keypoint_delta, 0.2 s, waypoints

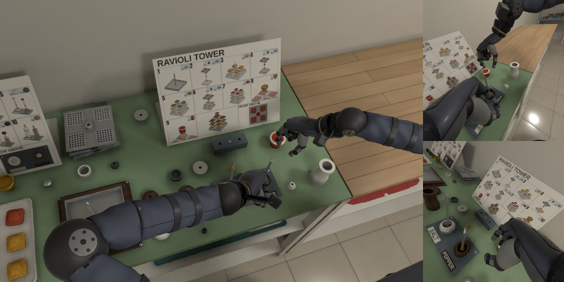R 287 866 515, -16 97 -18, -68 2 73, 19, tips 15 23 124, 15 71 125, 6 43 74, -10 40 66, -21 39 59. L 205 849 343, 44 89 -13, -29 0 -96, 4, tips 15 -32 124, 16 -59 125, 7 -44 66, -10 -42 59, -22 -41 54. Base. Camera 1015, 6 85 52, 100 -7 0

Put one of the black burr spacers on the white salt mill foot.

R499500499499501505505500499t500499500i500500500m500499499r500500500l501500499 L448454541501500503498500494t501492497i501508497m500500499r500499498l500499498
